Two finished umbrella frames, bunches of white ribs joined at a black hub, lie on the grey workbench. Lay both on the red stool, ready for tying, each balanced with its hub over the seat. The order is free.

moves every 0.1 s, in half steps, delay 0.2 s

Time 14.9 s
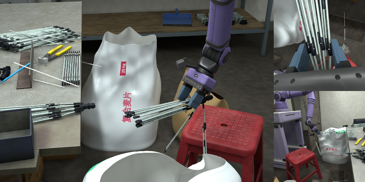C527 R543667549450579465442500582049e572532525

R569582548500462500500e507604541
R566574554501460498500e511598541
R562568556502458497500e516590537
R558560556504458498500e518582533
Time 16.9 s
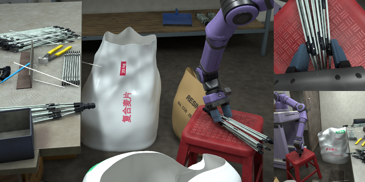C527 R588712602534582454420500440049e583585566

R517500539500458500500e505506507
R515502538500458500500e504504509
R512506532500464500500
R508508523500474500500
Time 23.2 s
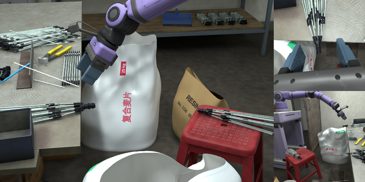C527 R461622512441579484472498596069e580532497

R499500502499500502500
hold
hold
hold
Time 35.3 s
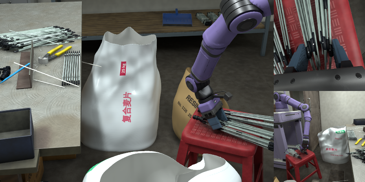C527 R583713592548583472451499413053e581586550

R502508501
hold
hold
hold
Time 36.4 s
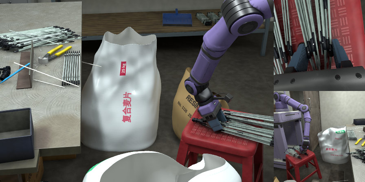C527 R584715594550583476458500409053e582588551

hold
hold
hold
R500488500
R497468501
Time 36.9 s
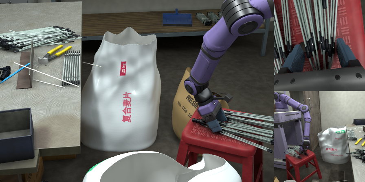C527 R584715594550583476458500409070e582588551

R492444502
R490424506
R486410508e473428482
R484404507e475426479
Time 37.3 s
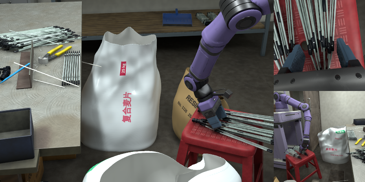C527 R583709594550583476458500409070e579582550

R484406507e479428481
R486414508e483434486
R487428506e488446489
R491448504e493462492
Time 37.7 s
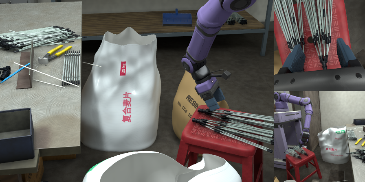C527 R579690596550583477457500410070e574566546

R496468502e496478495
R500486500e499492497
hold
hold
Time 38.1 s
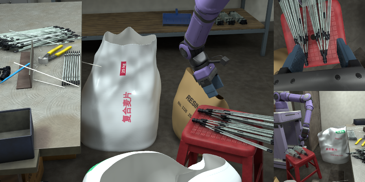C527 R577678597550583477458500409070e572557544

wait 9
R500496500
hold
hold
hold
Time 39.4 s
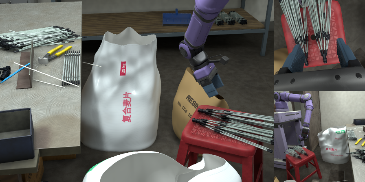C527 R577678597550583476458500409070e572557544

hold
hold
hold
hold
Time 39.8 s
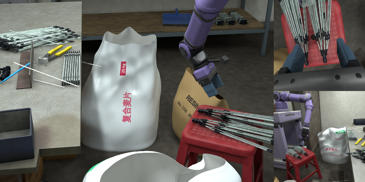C527 R577678597550583476458500409070e572557544

done
